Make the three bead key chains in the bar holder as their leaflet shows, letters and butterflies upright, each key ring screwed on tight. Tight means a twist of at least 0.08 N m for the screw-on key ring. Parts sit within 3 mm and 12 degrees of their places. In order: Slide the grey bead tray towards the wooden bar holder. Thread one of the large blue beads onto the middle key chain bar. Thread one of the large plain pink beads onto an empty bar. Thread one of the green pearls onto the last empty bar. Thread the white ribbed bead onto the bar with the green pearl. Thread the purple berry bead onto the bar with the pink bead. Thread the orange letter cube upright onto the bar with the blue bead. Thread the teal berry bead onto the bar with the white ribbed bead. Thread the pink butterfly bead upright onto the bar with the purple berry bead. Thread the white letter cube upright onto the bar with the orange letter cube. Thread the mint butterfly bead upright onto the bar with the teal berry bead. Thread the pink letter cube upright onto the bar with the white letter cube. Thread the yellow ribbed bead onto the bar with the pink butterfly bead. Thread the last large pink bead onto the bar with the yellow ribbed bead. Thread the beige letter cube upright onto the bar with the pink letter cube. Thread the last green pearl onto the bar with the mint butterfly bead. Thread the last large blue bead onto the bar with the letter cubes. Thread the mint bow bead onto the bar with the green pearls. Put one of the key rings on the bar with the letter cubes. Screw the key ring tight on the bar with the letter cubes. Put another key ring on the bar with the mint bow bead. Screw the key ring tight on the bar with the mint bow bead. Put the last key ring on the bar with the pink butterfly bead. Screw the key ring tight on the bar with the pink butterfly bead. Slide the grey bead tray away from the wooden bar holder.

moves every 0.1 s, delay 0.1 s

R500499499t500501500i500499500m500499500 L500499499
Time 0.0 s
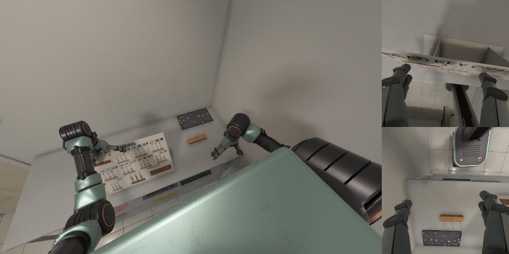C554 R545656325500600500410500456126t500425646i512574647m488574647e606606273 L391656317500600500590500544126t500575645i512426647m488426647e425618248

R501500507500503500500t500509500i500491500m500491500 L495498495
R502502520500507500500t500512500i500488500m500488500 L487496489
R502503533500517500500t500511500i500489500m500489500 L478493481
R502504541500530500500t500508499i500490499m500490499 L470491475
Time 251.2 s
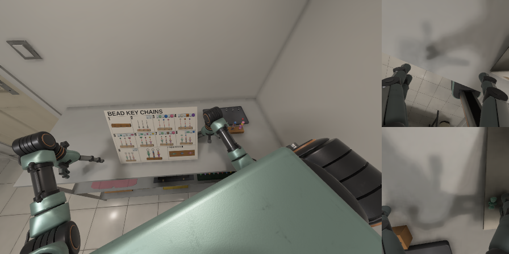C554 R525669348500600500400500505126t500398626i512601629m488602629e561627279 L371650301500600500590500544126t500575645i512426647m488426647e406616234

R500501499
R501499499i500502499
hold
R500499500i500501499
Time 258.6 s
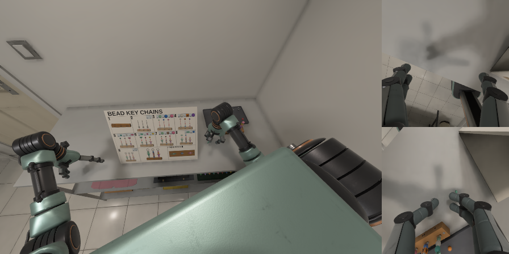C554 R531656341500600500414500551017t500480645i512515646m488515646e574624279 L371650301500600500590500544126t500575645i512426647m488426647e406616234

R495499503t500502500i500499500m500499500
R495499503t500511497i500494498m500495498
R496499503501500501500t500499502i500505502m500505502
R496500502t500502500i500500499m500499500
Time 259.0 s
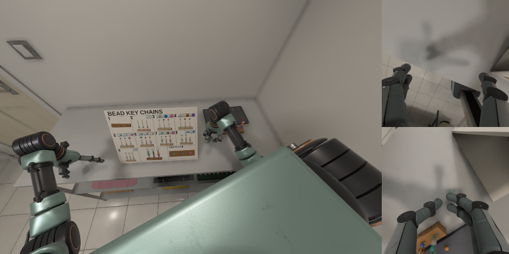C554 R529656343500600500415500552004t500488643i512509645m488509645e569625280 L371650301500600500590500544126t500575645i512426647m488426647e406616234

R497501501t500497502i500505501m500505501
R497500501500501500500m500503501
R498500502
R498500501i500502501
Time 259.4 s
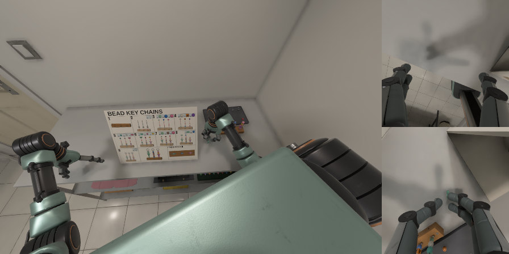C554 R527657344499600500415500553010t500485645i512513646m488513646e567625280 L371650301500600500590500544126t500575645i512426647m488426647e406616234

R498500500
R498500500
R499501500
R500501500
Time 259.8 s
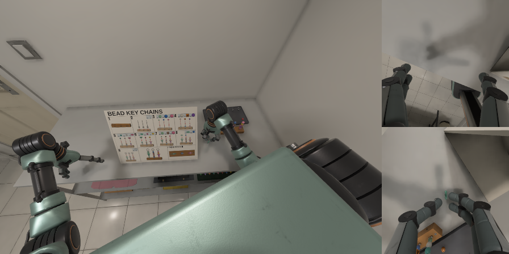C554 R526657344499600500415500553012t500485645i512514647m488514647e565625280 L371650301500600500590500544126t500575645i512426647m488426647e406616234

R500502499
R500502499
R501502499
R501502499
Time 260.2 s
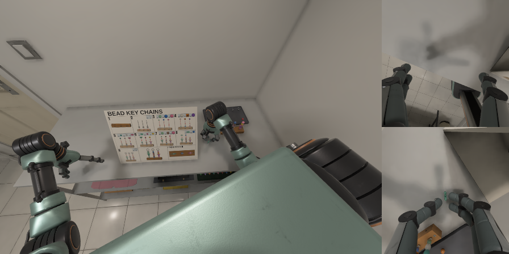C554 R526658344499600500415500553012t500485645i512514647m488514647e565626280 L371650301500600500590500544126t500575645i512426647m488426647e406616234

R501502499
hold
hold
R500501500
